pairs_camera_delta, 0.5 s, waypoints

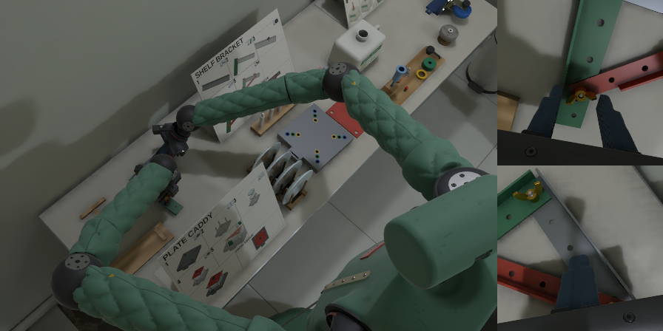R -304 -31 1811, -55 58 60, -48 -81 35, 0. L -273 102 1726, -9 44 89, 56 -71 41, 40. Base. Camera 1649, 10 -44 -89

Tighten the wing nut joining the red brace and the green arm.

R: position x=+1 y=+1 z=+4 rotation rx=+0.2 ry=+0.3 rz=-0.1 | L: position x=+1 y=+0 z=+0 rotation rx=+6.2 ry=-28.7 rz=-57.9 | base forward=+0 left=+0 turn_left=+0.0
